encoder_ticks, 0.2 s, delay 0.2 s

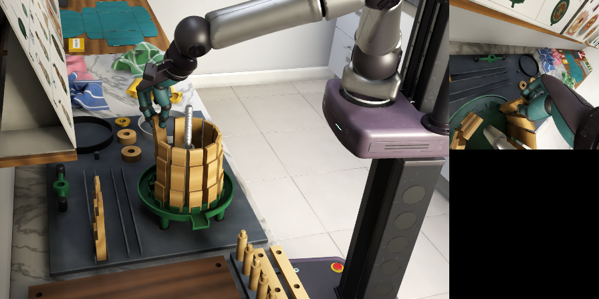R joints -58 47 -58 87 14 49 51, 588 120 202, -12 3 -99, 71 -70 -11, 3, tips 15 35 124, 22 54 125, 5 53 125, -9 40 61, -20 38 54. Torso joints 752. Base. Camera 630 1134 791, -16 -83 -54, -99 14 7
1385,2585,1388,3039,2206,2609,2628,3,15,35,124,22,54,125,5,53,125,-9,40,61,-20,38,54,752,0,0,2048

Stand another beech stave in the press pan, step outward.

1288,2596,1339,3137,2187,2500,2700,0,18,62,112,21,42,119,5,40,118,-9,41,61,-20,38,54,752,0,0,2048
